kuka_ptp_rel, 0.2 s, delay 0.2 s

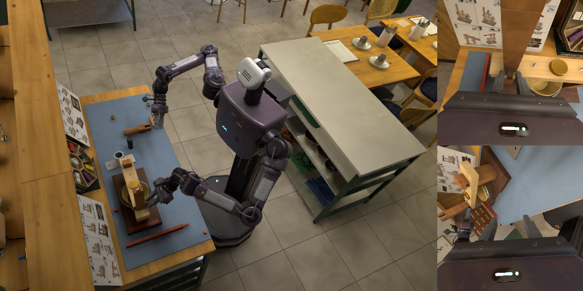R joints 99 129 -107 129 -57 26 -31, 311 -351 209, 42 58 -70, -64 -35 -68, 56. L joints 45 23 -55 101 -51 -65 -84, 579 -9 188, 68 -18 -71, -26 -97 0, 24. Torso joints 739. Base. Camera 867 584 1490, -46 -41 -79, -77 62 13

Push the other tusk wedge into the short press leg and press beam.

R: PTP_REL {A1 0.02, A2 0.01, A3 0.16, A4 0.05, A5 -0.11, A6 0.06, A7 0.11}
L: PTP_REL {A1 -3.53, A2 -2.38, A3 7.58, A4 4.39, A5 -11.24, A6 -2.95, A7 4.52}
SET_torso({t1 -0.8})
